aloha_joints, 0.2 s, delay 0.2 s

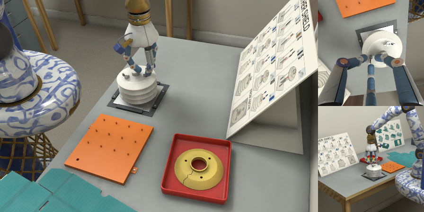R joints -13 16 10 114 -4 49 -110, 433 146 116, 1 0 -100, -71 71 0, 21, tips 0 -18 147, 16 9 147, -16 9 146. Torso joints 526. Base. Camera 729 -473 614, -28 67 -69, 94 34 -6
[-0.231, 0.287, 0.167, 1.993, -0.067, 0.861, -1.923, 0.15, 0.000, -0.018, 0.147, 0.016, 0.009, 0.147, -0.016, 0.009, 0.146, 0.526, 0.000, 0.000, 0.000]

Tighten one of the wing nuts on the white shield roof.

[-0.191, 0.291, 0.214, 1.993, -0.085, 0.861, -2.169, 0.15, 0.000, -0.018, 0.147, 0.016, 0.010, 0.147, -0.016, 0.009, 0.147, 0.526, 0.000, 0.000, 0.000]
